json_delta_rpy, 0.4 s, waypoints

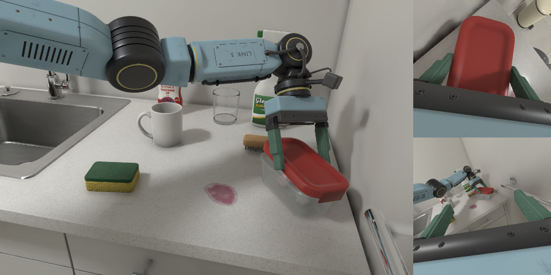R 368 -43 309, 39 92 -7, 91 -40 -11, 110. L 541 501 78, 23 -52 -82, -82 -56 13, 97. Camera 465 -27 375, -18 88 -45, 98 21 2

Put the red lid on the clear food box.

{"right": {"position": {"x": -0.2, "y": 0.0, "z": 0.1}}, "left": {"position": {"x": -10.6, "y": 1.8, "z": -2.0}, "rotation": {"roll": 0.6, "pitch": -1.2, "yaw": 0.0}, "grip": 0.84}}
